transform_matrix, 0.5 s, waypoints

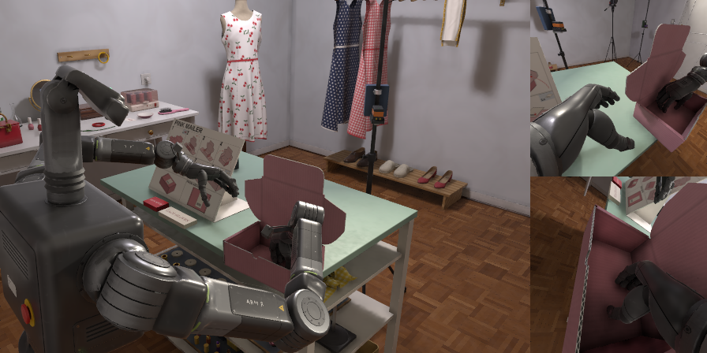R 557 -15 818, 0 -1 -100, 30 95 -1, 47, tips 15 16 124, 21 77 125, 4 78 125, -13 78 121, -27 80 110. L 552 248 942, -4 -67 -74, -96 22 -15, 83, tips 15 2 124, 21 -96 126, 4 -96 125, -13 -96 122, -27 -96 106. Base. Camera -204 -765 1516, 63 68 -37, 73 -68 0
right matrix: -0.954 0.301 0.003 0.557 0.301 0.954 -0.011 -0.015 -0.007 -0.010 -1.000 0.818; gripper: 0.047; thumb: 0.015 0.016 0.124; index: 0.021 0.077 0.125; middle: 0.004 0.078 0.125; ring: -0.013 0.078 0.121; little: -0.027 0.080 0.110
left matrix: -0.262 -0.964 -0.038 0.552 -0.712 0.220 -0.667 0.248 0.652 -0.148 -0.744 0.942; gripper: 0.083; thumb: 0.015 0.002 0.124; index: 0.021 -0.096 0.126; middle: 0.004 -0.096 0.125; ring: -0.013 -0.096 0.122; little: -0.027 -0.096 0.106
base: 0.000 0.000 0.000

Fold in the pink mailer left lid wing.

right matrix: -0.954 0.300 -0.016 0.555 0.301 0.953 -0.048 -0.018 0.001 -0.050 -0.999 0.802; gripper: 0.051; index: 0.021 0.085 0.126; middle: 0.004 0.078 0.126
left matrix: -0.005 -0.998 0.056 0.569 -0.575 -0.043 -0.817 0.230 0.818 -0.036 -0.574 0.936; thumb: 0.015 0.003 0.125
